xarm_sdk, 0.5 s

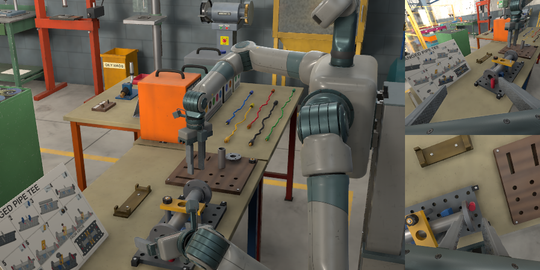R 541 -158 155, 1 0 -100, -46 -89 0, 43. L 428 425 261, 65 -65 -41, -71 -71 0, 128. Base. Camera -8 1430 986, 29 -88 -38, -95 -31 -1
right.set_servo_cartesian([541.3, -157.9, 154.8, -179.9, -0.3, -27.5])
right.set_gripper_position(284)
left.set_servo_cartesian([428.1, 424.7, 261.0, 179.8, -66.0, -44.9])
left.set_gripper_position(850)
base.move(0.0, 0.0, 0.0)

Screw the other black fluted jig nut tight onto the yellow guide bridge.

right.set_servo_cartesian([512.4, -260.5, 141.9, -180.0, -0.1, -3.3])
left.set_servo_cartesian([428.1, 424.1, 261.1, 180.0, -65.9, -45.0])
base.move(0.0, -0.1, 0.0)
